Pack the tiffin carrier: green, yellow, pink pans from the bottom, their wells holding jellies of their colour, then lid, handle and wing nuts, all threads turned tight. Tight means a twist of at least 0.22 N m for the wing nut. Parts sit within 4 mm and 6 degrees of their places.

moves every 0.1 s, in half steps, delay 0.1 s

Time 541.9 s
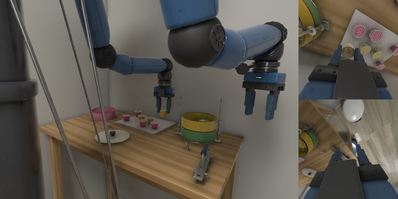C511 R584536381500600500551500414050e521487333 L520556470500600501407500536041e458490420

L544470493500462500496
L544476493500464500508
L543480491500464500500
L545482491500464500500
L545482491499464498500
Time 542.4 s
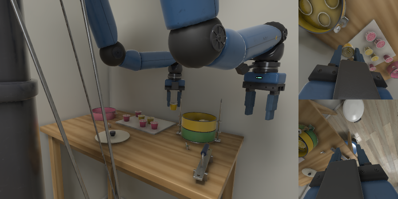C511 R584536381500600500551500414050e521487333 L532548468500600500400500502040e466488424

L545482491499464498500
L545482488500464500500
L552482473500474500500
L561480453500488500500
L554496439
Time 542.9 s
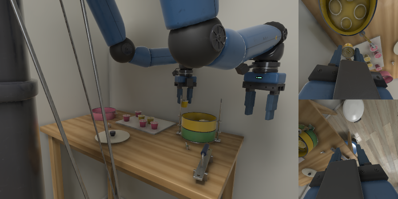C511 R584536381500600500551500414050e521487333 L545543464500600500404500471040e475484426

L530528435
L510552450
L502556477
L498540496
L498518501
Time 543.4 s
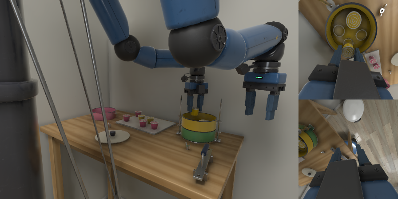C511 R584536380500600500551500414050e521487333 L553551450499600500405500469040e479483422

hold
hold
hold
hold
hold
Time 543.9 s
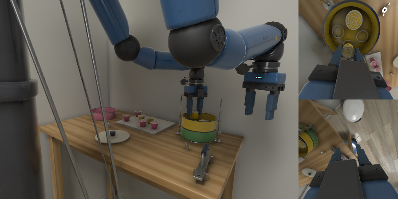C511 R584536381500600500551500414050e521487333 L553554451500600500405500470040e479483422

L500498500
hold
hold
L500512500
L501526502
L498526501
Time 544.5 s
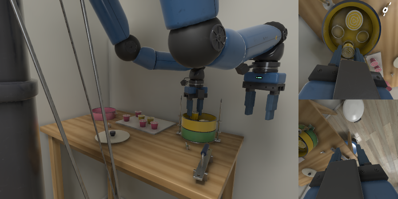C511 R584536381500600500551500414050e521487333 L553556451500600500405500470040e480483423

L500518500
L500510500
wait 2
L499500498500500500510
hold
L500498500
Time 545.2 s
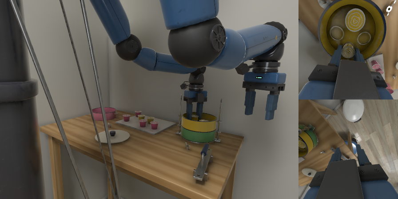C511 R584536381500600500551500414050e521487333 L553559451500600500405500470040e480482423

hold
L500496500
L500476500500498500500
L498452501500494500500
L497436508500482500500
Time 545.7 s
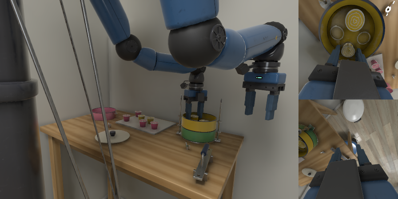C511 R584536381500600500551500414050e521487333 L553557451500600500405500469050e480483423

L493432517500470500500
L488446538500466500500
L481468555500466500500
L469486561500464500500
L453500558500464500500
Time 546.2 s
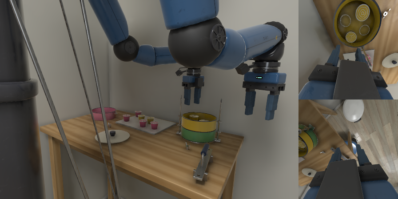C511 R584536380500600500551500414050e521487333 L551542458501600500416501446050e478483425

L441508546500466500500
L435508536500466500500
L429508528501464502500
L427510524501464502500
L428512521500466500500
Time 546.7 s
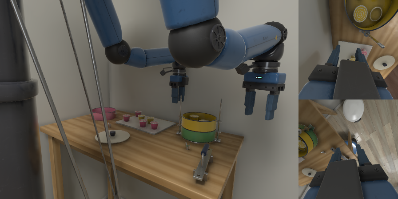C511 R584536381500600500551500414050e521487333 L535544471500600500439500421050e468487426

L428512521500466500500
L429514523500464500500
L430520522500464500500
L433528519501466502500
L439536518501466502500
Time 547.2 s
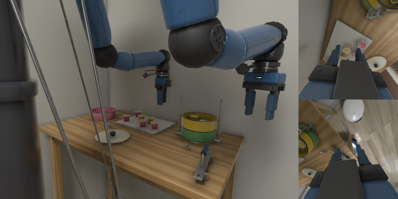C511 R584536381500600500551500414050e521487333 L515548477501600500469500405050e457490422

L449550515500466500500
L463558512500466500500
L480554506500476500500
L492542502500486500500
L498524501
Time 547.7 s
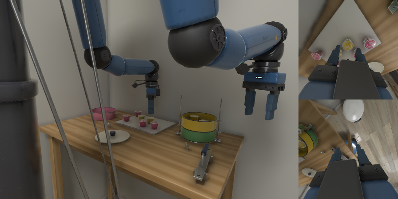C511 R584536381500600500551500414050e521487333 L503561480500600500498500400050e452491420

L500506500501498502500
hold
hold
L500518500
L500536500
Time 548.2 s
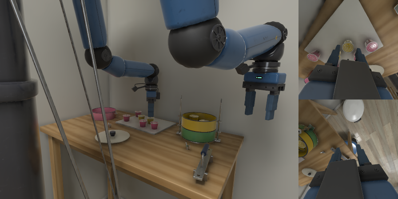C511 R584536381500600500551500414050e521487333 L503564481500600500502500400050e452491420

L500534500
L501522502
L500510500
hold
hold
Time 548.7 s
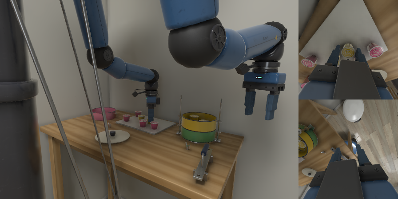C511 R584536381500600500551500414050e521487333 L503571481500600500501500400050e454490422

L500500500500500500497
L500500500500500500496
hold
L500500500500500500497
hold
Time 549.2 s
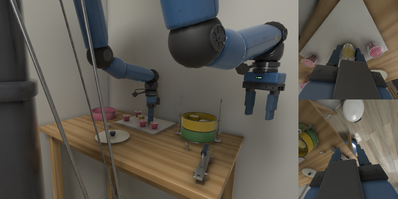C511 R584536381500600500551500414050e521487333 L503571481500600500501500400046e454490422

L500498500500500500497
hold
L500498500500500500497
hold
L500500500
L500486500
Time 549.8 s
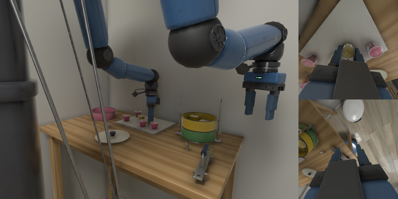C511 R584536381500600500551500414050e521487333 L503571481500600500501500400040e454490422

L502462499
L513440495500496500500
L534422492500492500500
L558420486500490500500
L579436482500490500500
